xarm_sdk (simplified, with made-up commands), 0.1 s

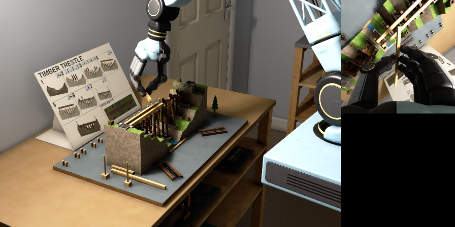R 749 -6 215, 14 20 -97, 56 79 24, 3, tips 0 -15 176, 30 12 178, 0 12 178, -30 11 178. Base. Camera -278 1166 834, 56 -72 -42, -79 -61 -1
arm.set_servo_cartesian([748.7, -5.6, 215.0, 166.1, -0.1, 144.7])
arm.set_gripper_position(19)
arm.move_thumb(0.0, -15.1, 175.9)
arm.move_index(30.3, 11.8, 177.9)
arm.move_middle(0.0, 11.6, 178.1)
arm.move_ring(-30.3, 11.3, 178.4)
base.move(0.0, 0.0, 0.0)

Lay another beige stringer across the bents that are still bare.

arm.set_servo_cartesian([739.2, -24.4, 216.1, 165.1, 0.1, 135.5])
arm.set_gripper_position(0)
arm.move_thumb(0.0, -7.4, 172.9)
arm.move_index(30.3, 8.0, 176.7)
arm.move_middle(0.0, 8.3, 177.1)
arm.move_ring(-30.3, 6.4, 176.6)
